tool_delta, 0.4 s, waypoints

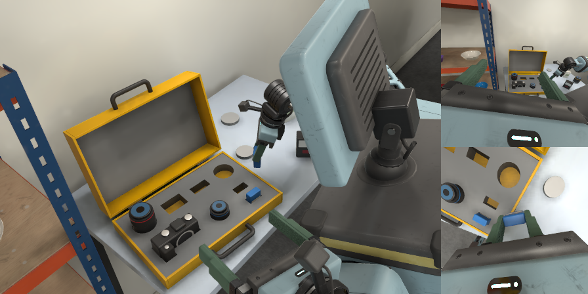R 37 840 955, -33 94 4, 13 0 99, 41. L -9 472 365, -60 9 80, 80 17 58, 110. Base. Camera 961, -6 65 76, 100 8 0

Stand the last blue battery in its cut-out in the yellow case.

R531453511481500554490 L500500500500500500500 B500500500
